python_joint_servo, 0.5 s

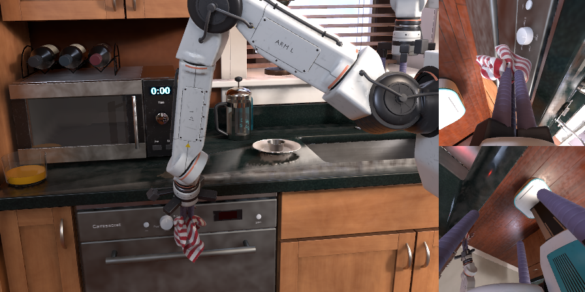R joints 132 24 78 111 96 101 -131, 434 15 1182, 0 0 -100, 0 -100 0, 116. L joints 160 51 -48 115 104 -23 -51, 438 614 856, 59 0 -81, 78 26 57, 9. Torso joints 764. Camera -760 669 1401, 95 -12 -28, -13 -99 -2
right.servo_j([2.299, 0.427, 1.353, 1.930, 1.682, 1.755, -2.293])
right.gripper.move(0.116)
left.servo_j([2.787, 0.884, -0.838, 2.003, 1.818, -0.396, -0.898])
left.gripper.move(0.009)
torso.move(0.764)

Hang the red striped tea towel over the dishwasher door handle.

right.servo_j([2.301, 0.428, 1.354, 1.931, 1.684, 1.757, -2.293])
left.servo_j([2.559, 0.960, -0.653, 1.892, 1.962, -0.426, -0.997])
left.gripper.move(0.005)
